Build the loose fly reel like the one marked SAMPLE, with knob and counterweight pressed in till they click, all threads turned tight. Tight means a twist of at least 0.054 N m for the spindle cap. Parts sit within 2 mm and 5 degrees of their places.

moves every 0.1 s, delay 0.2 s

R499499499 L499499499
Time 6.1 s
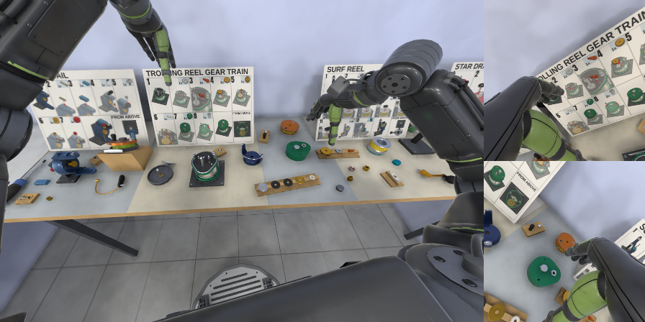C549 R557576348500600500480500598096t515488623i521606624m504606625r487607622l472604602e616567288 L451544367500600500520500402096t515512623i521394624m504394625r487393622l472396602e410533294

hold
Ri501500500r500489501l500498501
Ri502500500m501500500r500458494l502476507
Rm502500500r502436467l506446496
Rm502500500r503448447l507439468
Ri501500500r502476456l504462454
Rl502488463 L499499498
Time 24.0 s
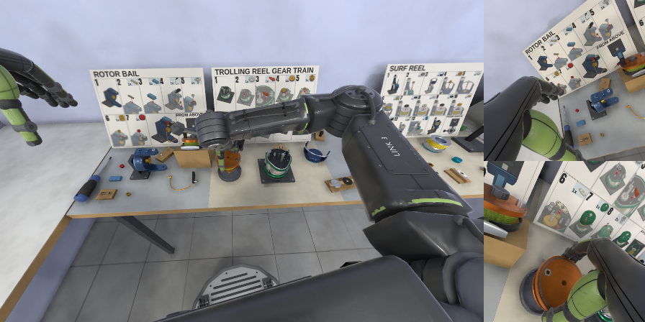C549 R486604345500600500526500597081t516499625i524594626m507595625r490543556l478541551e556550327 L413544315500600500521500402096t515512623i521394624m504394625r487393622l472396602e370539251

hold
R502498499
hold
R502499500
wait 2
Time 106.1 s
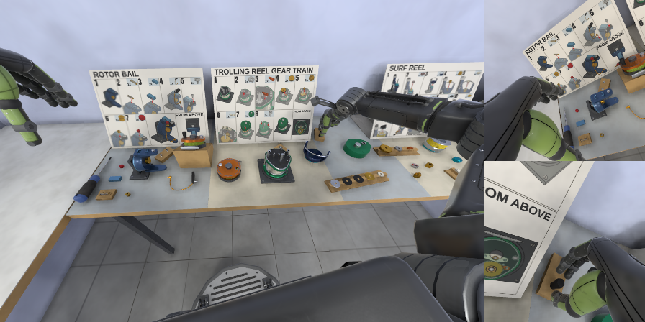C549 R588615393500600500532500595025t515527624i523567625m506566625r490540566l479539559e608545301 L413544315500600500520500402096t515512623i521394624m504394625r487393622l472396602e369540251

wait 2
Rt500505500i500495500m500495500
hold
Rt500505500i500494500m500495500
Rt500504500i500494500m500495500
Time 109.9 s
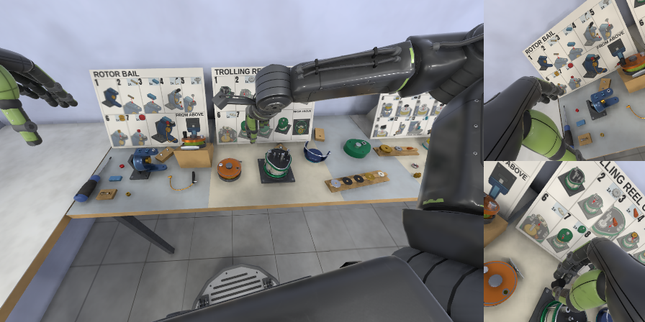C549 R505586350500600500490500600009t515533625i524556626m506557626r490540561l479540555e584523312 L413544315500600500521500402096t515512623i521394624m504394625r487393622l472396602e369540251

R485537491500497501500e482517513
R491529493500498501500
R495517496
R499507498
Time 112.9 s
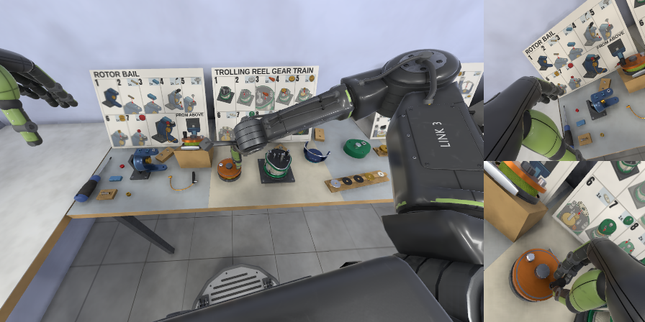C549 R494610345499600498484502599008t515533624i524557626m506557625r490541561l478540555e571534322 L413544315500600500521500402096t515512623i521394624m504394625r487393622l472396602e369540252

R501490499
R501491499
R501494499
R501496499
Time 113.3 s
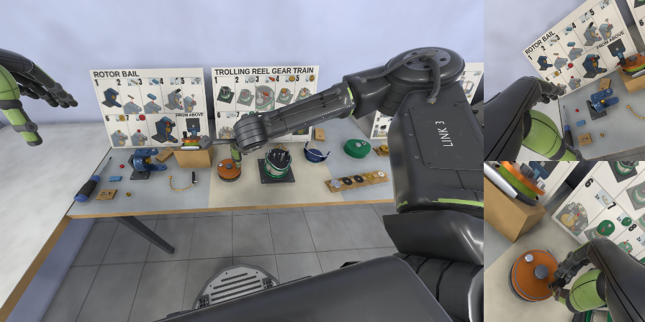C549 R494607345499600497484503599008t515533624i524557626m506557626r490541561l478540555e572533321 L413544315500600500521500402096t515512623i521394624m504394625r487393622l472396602e369540251

hold
hold
hold
R501501500
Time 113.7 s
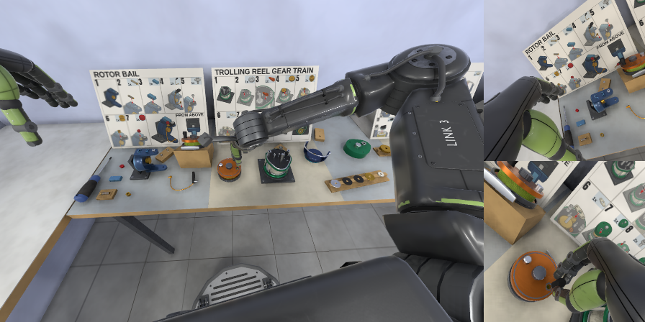C549 R495606345499600497484502599008t515533624i524557626m506557626r490541561l478540555e572532321 L413544315500600500520500402096t515512623i521394624m504394625r487393622l472396602e369540251

R501504500500500501500
R501506499e500500500
R501506499e499502501
R501505499501500501500e500504501
R501505499
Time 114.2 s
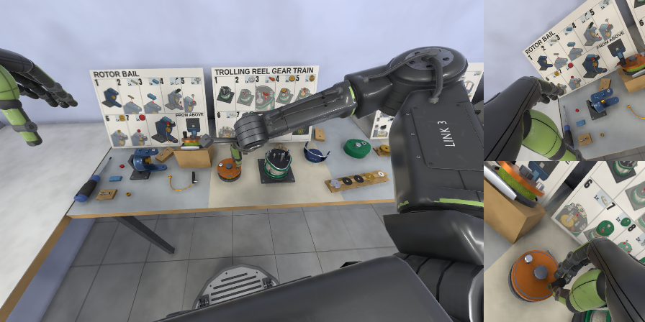C549 R495608345499600497484503599008t515533624i524557626m506557626r490541561l478540555e572532321 L413544315500600500521500402096t515512623i521394624m504394625r487393622l472396602e369540251

R501503499
R501501500
hold
R501500499
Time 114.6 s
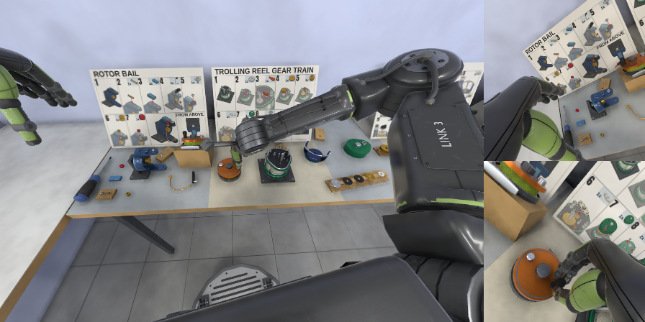C549 R495610345498600498484502599008t515533624i524557626m506557626r490541561l478540555e572534321 L413543315500600500521500402096t515512623i521394624m504394625r487393622l472396602e369539251

hold
hold
hold
R501500499
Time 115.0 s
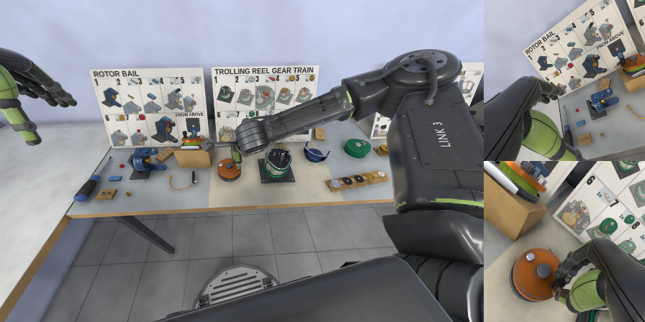C549 R495610345498600498484502599008t515533624i524557626m506557626r490541561l478540555e572534321 L413543315500600500521500402096t515512623i521394624m504394625r487393622l472396602e369539251

R500500498500505500500
R500500497500511499500
R500499496499513499500
R500499496499512500500
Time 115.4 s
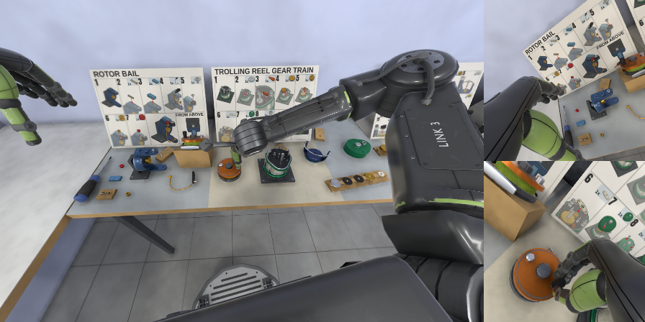C549 R494610344498600498490502599008t515533624i524557626m506557626r490541561l478540555e571534322 L413543315500600500521500402096t515512623i521394624m504394625r487393622l472396602e369539251

R501500497500507500500
Rt500504499i499498499m500498499
R501499499t500501500i500499500m500499500
Rt500499500i500501500m500501500
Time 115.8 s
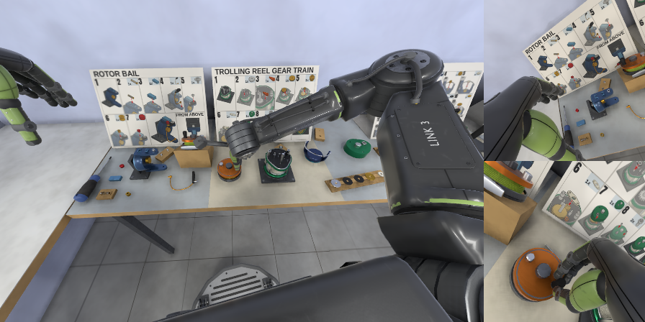C549 R494610343498600498504502600008t515533624i524557626m506557626r490541561l478540555e567534323 L413543315500600500521500402096t515512623i521394624m504394625r487393622l472396602e370539251

Rt500497500i500503500m500503500
Rt500495500i500505500m500505500
Rt500493500i500510500m500509500r500500502l500500502
Rt500497500i500508500m500507500r500499503
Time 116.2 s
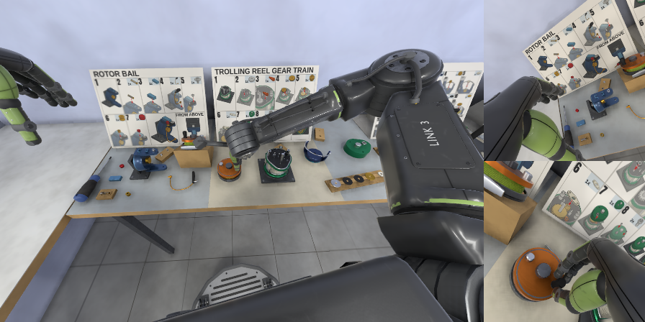C549 R494610343498600498504502600013t515531624i524559626m506559626r490541561l478540555e566534323 L413543315500600500521500402096t515512623i521394624m504394625r487393622l472396602e370539251

Ri500504500m500503500
Rr500499503l500500502
R501494500501500499500t500501500r500500502
R501489500r500500502
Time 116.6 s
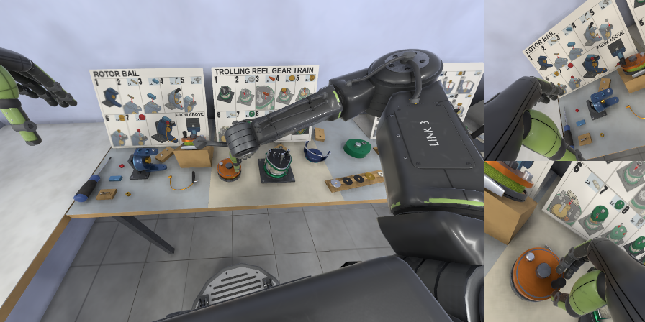C549 R494610343498600498504502600024t515527624i524567626m507566626r490540563l478540557e566534323 L413543315500600500521500402096t515512623i521394624m504394625r487393622l472396602e370539251

R501487504501500499500l501499501
R501487508502500499500e500491498
R501491510e500493498
R501496510
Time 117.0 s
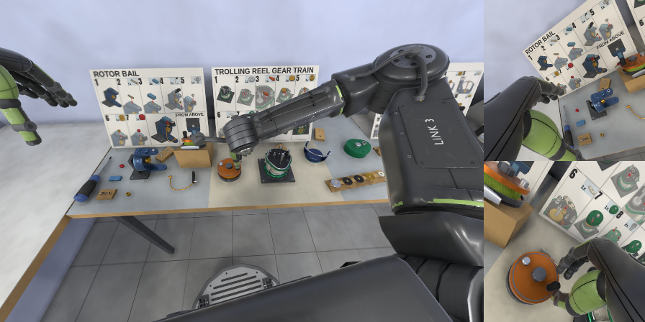C549 R494606345500600499504501600023t515528624i524566626m506566626r490540566l478540559e566532322 L413543315500600500521500402096t515512623i521394624m504394625r487393622l472396602e370539251

R502498506
hold
R501499499
hold
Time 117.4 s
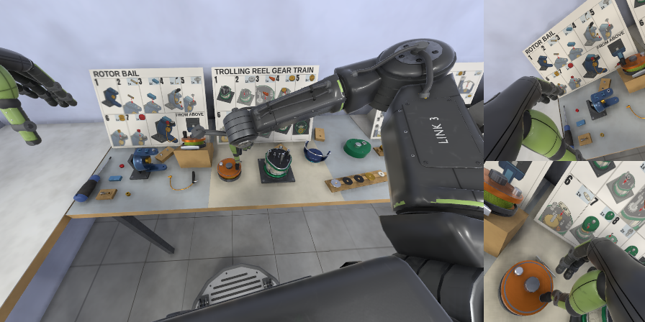C549 R495605348500600500504500600023t515528624i524566626m506566626r490540566l479539559e567531322 L413543315500600500521500402096t515512623i521394624m504394625r487393622l472396602e370539251

hold
hold
hold
R501500499
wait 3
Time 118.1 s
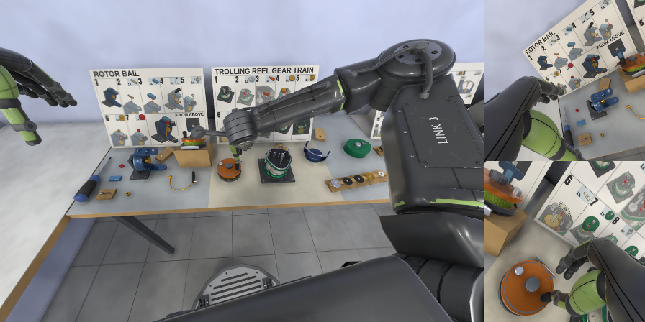C549 R494605348500600500504500600023t515528624i524566626m506566626r490540566l479539559e566531322 L413543315500600500521500402096t515512623i521394624m504394625r487393622l472396602e370539251

R501501499
R501504499
R501506499
R502507500
R502507500
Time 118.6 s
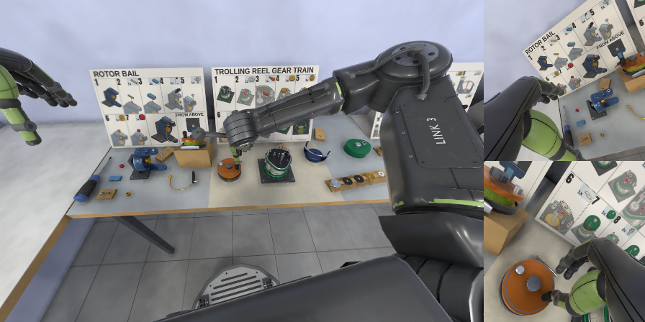C549 R494606348500600500504500600023t515528624i524566626m506566626r490540566l479539559e566531322 L413543315500600500521500402096t515512623i521394624m504394625r487393622l472396602e370539251

R502509499
R503511500
R503511500
Rt502500501
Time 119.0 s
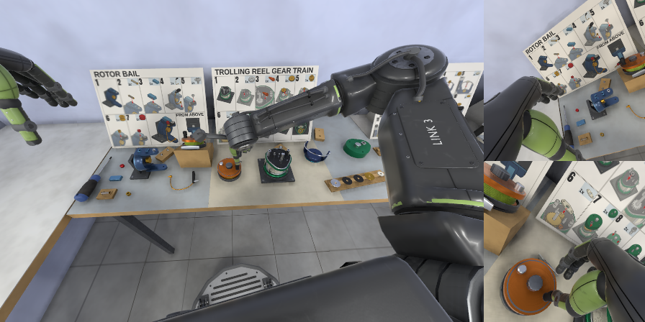C549 R494607349499600500504500600023t514528624i524566626m506566626r490540566l479539559e566533323 L413543315500600500521500402096t515512623i521394624m504394625r487393622l472396602e369540252

hold
R503508500
R502505500
R501498500
R501492500t502500500
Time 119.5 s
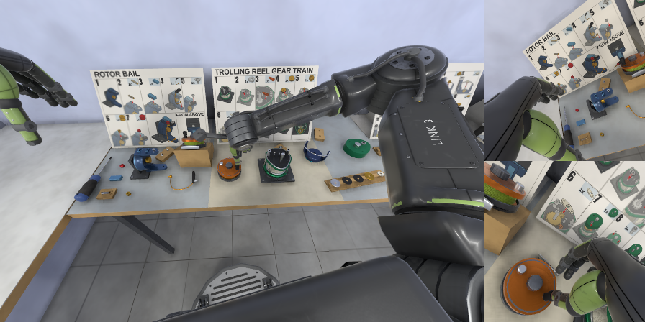C549 R494607349499600500504500600023t514528624i524566626m506566626r490540566l479539559e567533323 L413543315500600500521500402096t515512623i521394624m504394625r487393622l472396602e369540252

R501488500
R501487499t500500499e500490497
R501492498t499500500
hold
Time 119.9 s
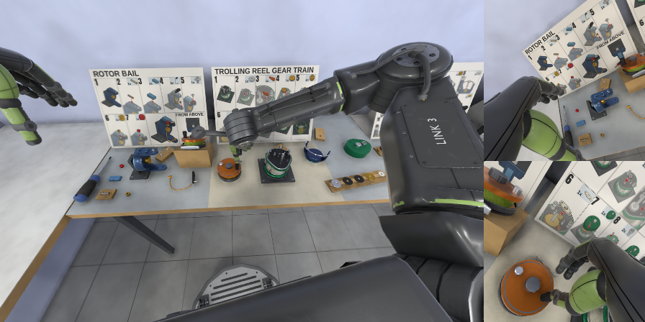C549 R495605348500600500504500600023t516528625i524566626m506566626r490540566l479539559e567531322 L413543315500600500521500402096t515512623i521394624m504394625r487393622l472396602e370539251

hold
R501499500
hold
hold
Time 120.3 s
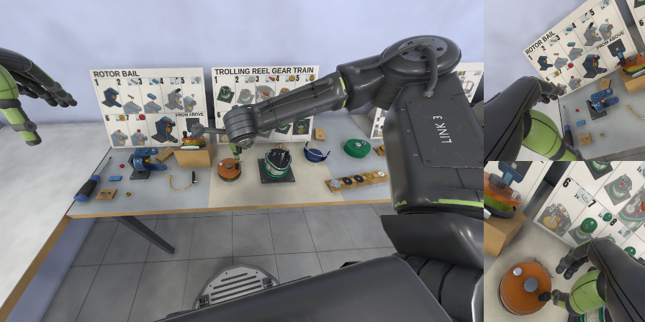C549 R495603348500600500504500600023t515528625i524566626m506566626r490540566l479539559e567529322 L413543315500600500521500402096t515512623i521394624m504394625r487393622l472396602e370539252

R501492499t500489500i500510500m500511500
R502484497t500486500i500513500m500514500
R506475492
R511468486
